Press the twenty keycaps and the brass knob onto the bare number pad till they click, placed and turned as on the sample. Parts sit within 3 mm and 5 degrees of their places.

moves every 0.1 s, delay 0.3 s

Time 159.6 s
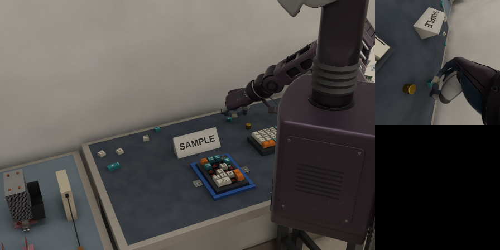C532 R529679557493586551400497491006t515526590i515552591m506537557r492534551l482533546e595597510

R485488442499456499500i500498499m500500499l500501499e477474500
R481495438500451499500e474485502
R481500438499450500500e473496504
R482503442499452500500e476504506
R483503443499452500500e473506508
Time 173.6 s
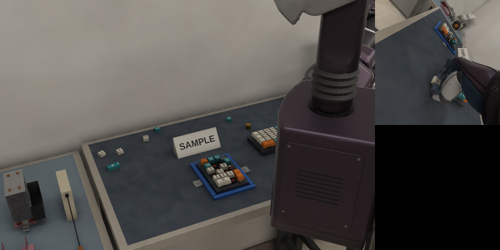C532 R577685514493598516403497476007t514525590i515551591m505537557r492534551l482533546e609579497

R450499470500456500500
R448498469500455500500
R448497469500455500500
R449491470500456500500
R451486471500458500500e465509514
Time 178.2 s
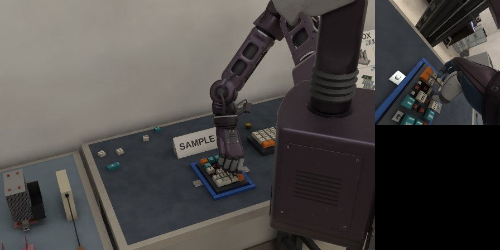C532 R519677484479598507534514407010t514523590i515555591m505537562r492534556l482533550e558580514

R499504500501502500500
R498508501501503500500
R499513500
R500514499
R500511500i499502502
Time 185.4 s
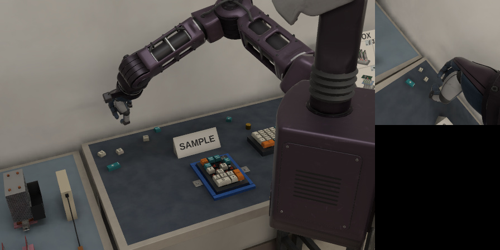C532 R449650505500600500442500582010t514523591i515555592m505537562r492533556l482533550e524581504

hold
hold
R501499498
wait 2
R500500500t500499500i500501500
R498508504t500494500i499506500e500510503
R495518511i499506500e500522506
R492533520501500501500e498535507
R489544528
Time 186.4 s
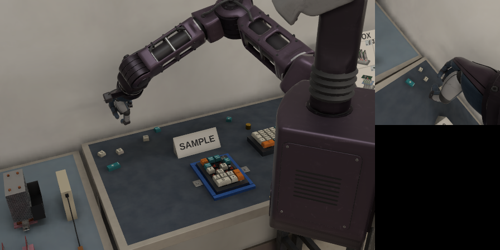C532 R449650505500600500442500582010t514523591i515556592m505537562r492533556l482533550e524581504

R488552532502500502500
R487552531
R490546524502500502500
R493536516
R497524508
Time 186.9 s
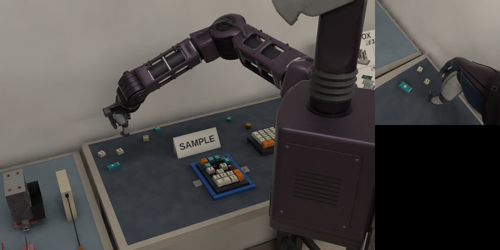C532 R445667516499600501442499582019t514518591i514562592m505537562r492533556l482533550e521597505

R499514502
hold
R500501499
R500499499
hold
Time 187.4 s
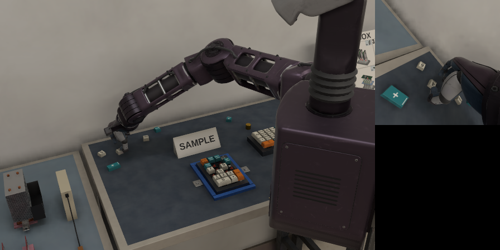C532 R442684524498600502442497582019t514517591i514562592m505537562r492533556l482533550e516609502

hold
R501506499t500505500i501489500e498502498
R501511499e497506497
R501509499i501495500e496504497
R501503499i500497500e499501499
Rt500501500
Rt500502500i500498500
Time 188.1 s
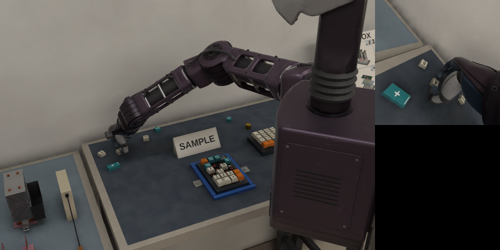C532 R442687524498600503443497582012t514521591i515554592m505537562r492533556l482533550e516610501

Rt500504500
Rt500501499i500499499
Rt501502498i501496498m500500499r500500498l500500499
Rm500500497r500500497l500500498
R500498499
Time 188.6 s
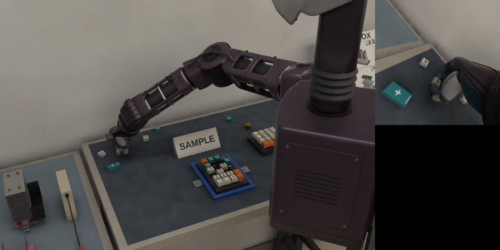C532 R442688524498600503443497582008t514524591i515551592m505537562r492533556l482533550e515611501

R500497499m500500497r500500497l501500498
R500493499t499502499m500500497
R501491498500499500500l500501498
R505490496500495500500
R511491493500488500500r499501499e520495514
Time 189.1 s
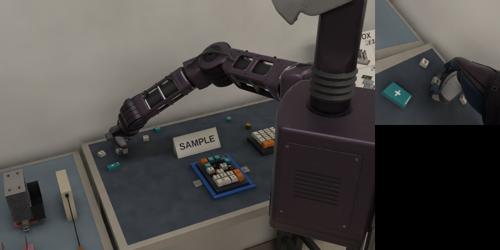C532 R442688524498600503443497582007t515524590i515551591m505537559r492533553l482533548e515610501

R520493489500476500500e533495521
R528496484501465500500
R535498479500458500500
R537500477500455500500e548494519
R532499480499460500500e537496513
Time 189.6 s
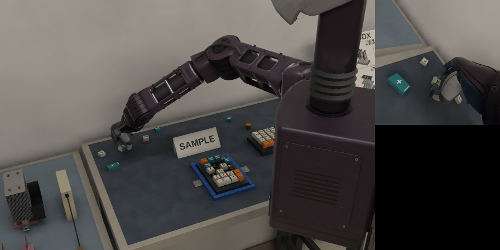C532 R445684522498600502430497571007t514525591i515551592m505537557r492534551l482534546e523608506

R526499484499468500500e525493508
R521499486499473500500
R520500486500475500500
R520498488500475500500
R521498487500475500500
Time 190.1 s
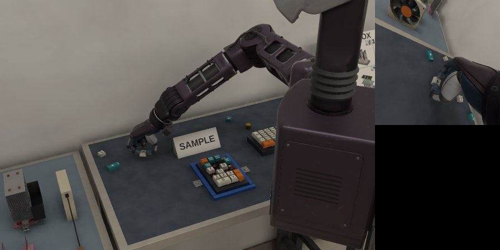C532 R461683513496600501401496512006t514525590i515551592m505537557r491534551l482534546e542604514

R521498486500474500500e530527504
R524497485500471500500e529527502
R531497481500462500500e523520501
R536496478500455500500e516510500
R538496476499451500500e509506500
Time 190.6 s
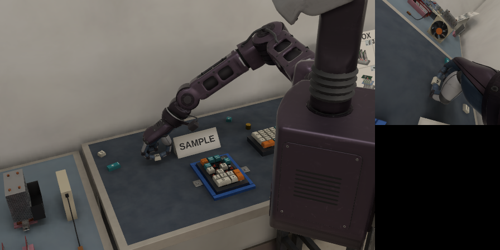C532 R471683507496600499405496469006t514525590i515551592m505537557r491534551l482534546e551606516

R538492476499451500500e504501500
R537489476500452500500e502498500
R538488477500452499500e499495500
R538491478501453499500e495493501
R535496479500455499500
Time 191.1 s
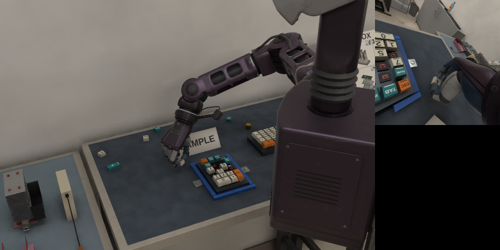C532 R488681497497600497451496413006t514525590i515551592m505537557r491534551l482534546e559611517

R529499482500463499500
R520501488501474499500e492498499
R512506492501485499500e491497499
R505507496501493499500e494496500
hold
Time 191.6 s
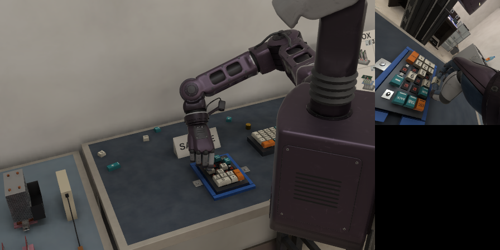C532 R506677486499600495524496403006t514525590i515550591m505537557r491534551l482534546e558610517

hold
hold
R500500499
hold
hold
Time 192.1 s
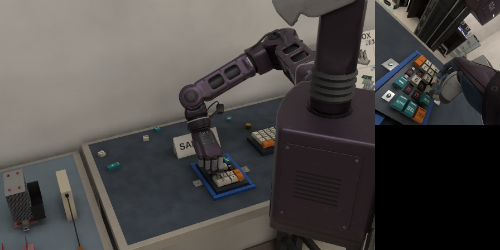C532 R509679485501600497538497408006t514525590i515551591m505537557r491534551l482534546e556608517

hold
R500501499500502500500
R500501500500504500500
R500502500500504500500
R500502499
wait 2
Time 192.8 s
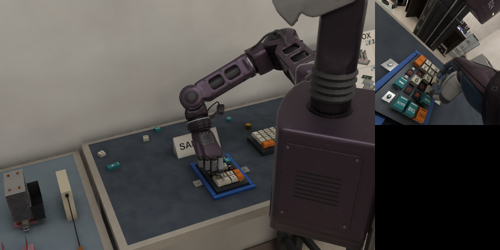C532 R509680485501600496536496407006t514525590i515551592m505537557r491534551l482534546e556609517

hold
R500500499t500501499i500498499
R500501499t500501500i500499500
Rt500498500i500502500
R500499499t500497500i500503500
R501494499
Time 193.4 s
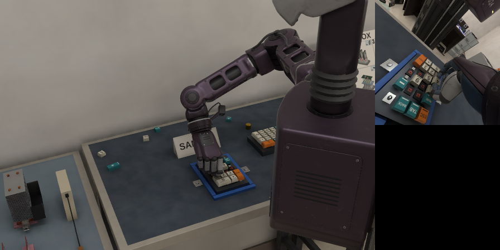C532 R509680485501600496534496406006t514525590i515551592m505537557r491534551l482534546e556609517

R500490500501500500500t500499500i500503500m500500501r500500501l500500501
R497491505507500502500t500501500m500500503r500500502
R494495510513500504500i499501500m500500504r500499502l500500502
R494499510512500504500m500500504r500499502
R496500507509500503500r500500502
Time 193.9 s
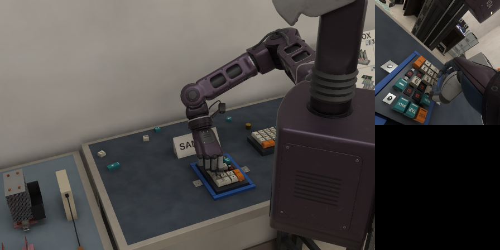C532 R509678485501600498534498406011t514522590i515555592m505537557r491534551l482534546e557608517

Rr500500502l500500501
Rl500500501
Rm500500501r500500501
hold
hold
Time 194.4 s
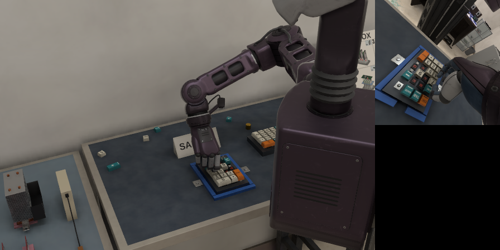C532 R507678490495599513534514407010t514523590i514555592m505537562r491533555l482534549e558607517

R499504499
R499509498
R499513498
R500514499
R500512501
R500508502501500500500i499503503
R500499503i499505505
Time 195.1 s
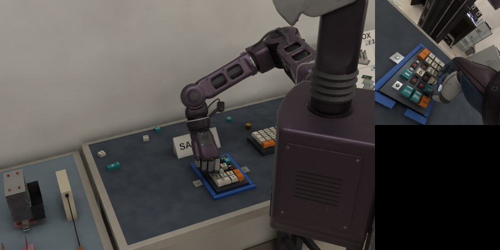C532 R507681489495599512534513407009t514523590i515553589m505537562r491533555l482534549e556608517

R500490503
R500489501i499504505
Ri499501501
Ri500499499
hold
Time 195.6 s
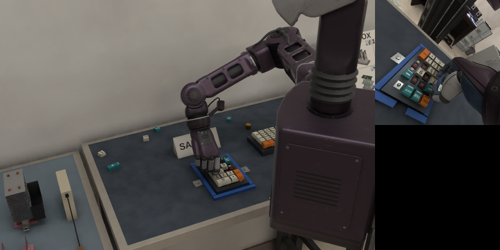C532 R507679490496599512534513407011t514523590i514557593m505537563r491533555l482534549e557608517

hold
Ri500499499
R500498499t499494500i499505499
R497492500500502500500
R493485502500507500500
R482484507499518500500t500498500i500502500e497494500
R469487512498530500500e493493500
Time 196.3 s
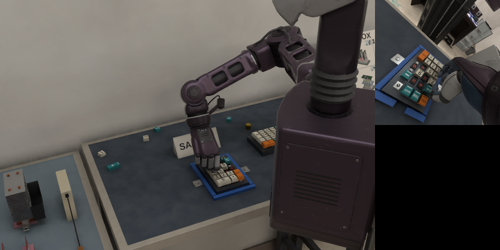C532 R507678489495599513534514407012t514522590i514557592m505537563r491533555l482534549e557607517

R458493517497540500500
R453498519497546500500
R450500520497549501500
R450500521497550502500
R450499521498550502500e484497498
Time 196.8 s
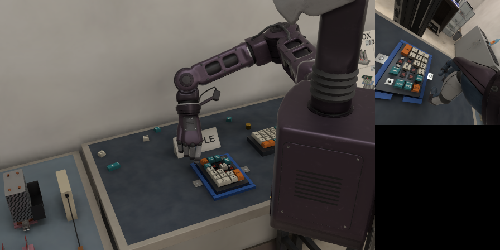C532 R496672494500599511497511401019t513517590i514562591m505537563r491533555l482534549e555605517

R450499521498550503500
R450499520499550504500
R451500520499550504500
R453500519500548503500e466485490
R453499519501546503500e459483486
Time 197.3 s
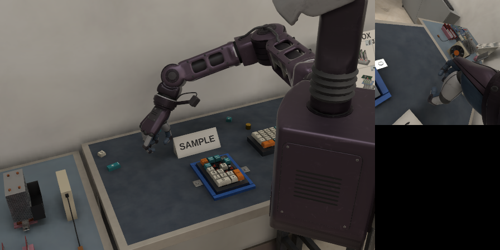C532 R471672504506600503423506436019t513517590i514562591m505537563r491533555l482534549e546605515

R453498518502546504500e460493484
R454499518502546504500e459505481
R456506518502545504500e454513476
R459514516502540503500e452519468
R469522511503530503500
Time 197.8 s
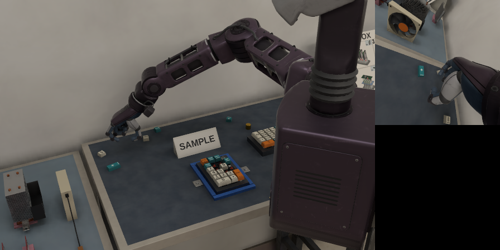C532 R447672514502600499401502513019t513517590i514562591m505537563r491533555l482534549e530600510

R481527506503519502500
R492525503502510501500
R498518501
R500509500501502500500
R500503499
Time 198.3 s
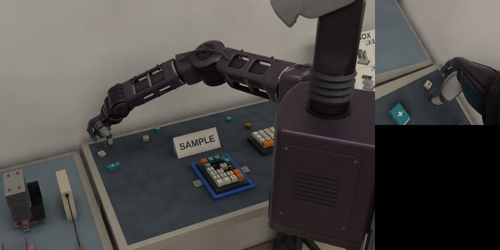C532 R429680521498600501425498567019t513517590i514562591m505537563r491533555l482534549e510609496

hold
hold
hold
R502506498t501508500i501492500l501499501
R502511497t500504500i500498500
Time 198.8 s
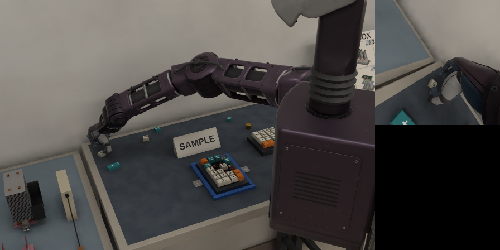C532 R428685522498600502428497570019t513517590i514562591m505537563r491533555l482534549e507614493

R502510497t500503499i500498499m500500498r500501498l501500499
R501503498501500501500t500506500i500495500m499500500r500500501l500500501
Rt501506500i501496500r500500501l500500501
Rt501501500i501496500m500500501
Rt501500500i500496500
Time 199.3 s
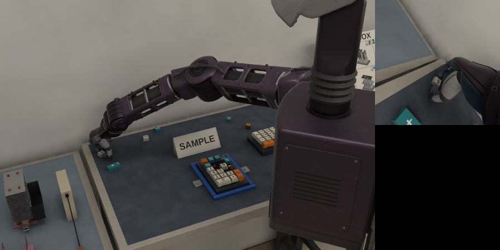C532 R429688521498600502428497570013t514522590i514558591m505537562r492534554l482533549e507616493

Rt500501500
hold
Rt500500499m500500499r500500499l500500499
R500498499t500501499i501498499m500500498r500500498l500500498
R500497499t500502499i501496499m500500497r500500497
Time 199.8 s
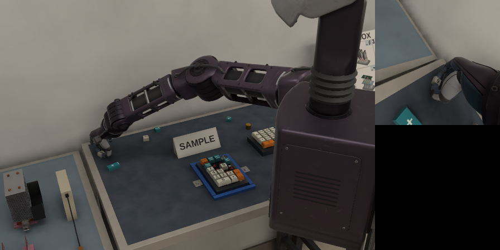C532 R429688521497600503428496570006t515526591i515552592m505537562r492534556l482533550e507616493

R500493499t500503499m500500497l500500498
R502491499500499500500i500497499m500500497r500500498l500500498
R507490497500494500500r500500498
R515491494500487500500m500500498r500501498l500501498
R530494488500475500500
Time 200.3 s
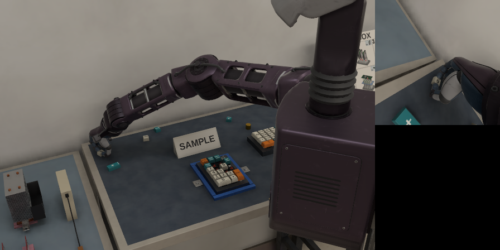C532 R428687521497600503428496569006t514525590i515551592m505537559r492534553l482533548e507615493

R542496484500465500500
R546497483500462500500
R542498483499463500500
R539499483499465499500
R536499484500468500500
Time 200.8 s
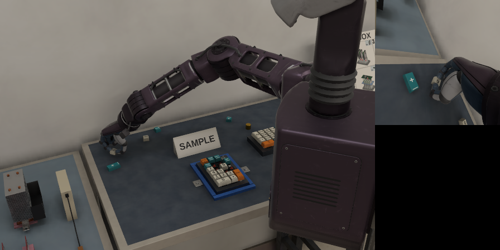C532 R441684517496600502408496538006t514525590i515551592m505537557r492534551l482534546e521608505

R535499485500470500500
R536500485499469500500
R540498484499465500500
R548496481500457500500e536513505
R555493478500451500500
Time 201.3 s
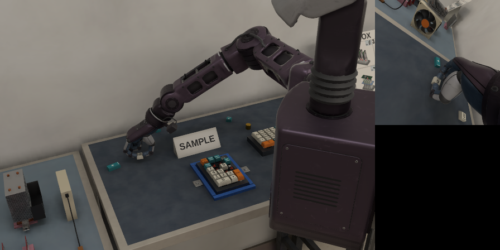C532 R460684510496600500402496483006t514525590i515551592m505537556r492534551l482534545e539606514

R557491476499448500500
R557489476499449500500
R557486477499449499500
R558488477499449499500
R557493478499449499500e510493501
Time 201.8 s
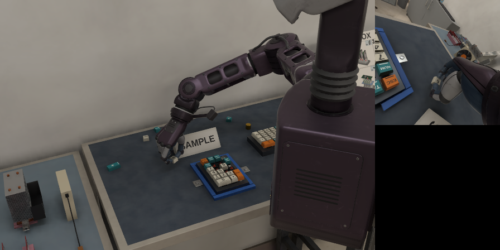C532 R485681501497600498441496419006t514525590i515551592m505537556r492534551l482534545e556612516

R552498480500453499500e509496500
R542500483500462499500e506498500
R529503488500474499500
R516506493500485499500
R506506497500493499500
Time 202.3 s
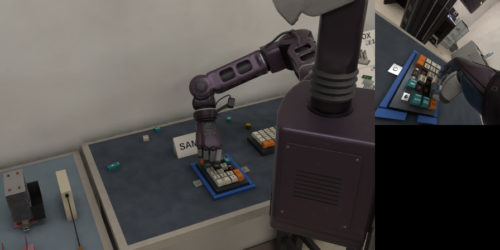C532 R512677490499600497520497402006t514526590i515551592m505537556r492534551l482534545e565609517

hold
R500501499
hold
hold
hold
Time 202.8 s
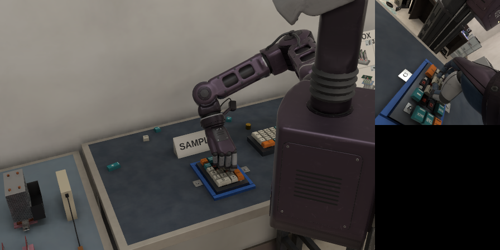C532 R518679488501600497539497408006t514525590i515551592m505537556r492534551l482534545e565610517

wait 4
R499501500500501500500
R499501501500502500500
R500502500500502500500
hold
R500501499
hold
hold
Rt501503499i501496498
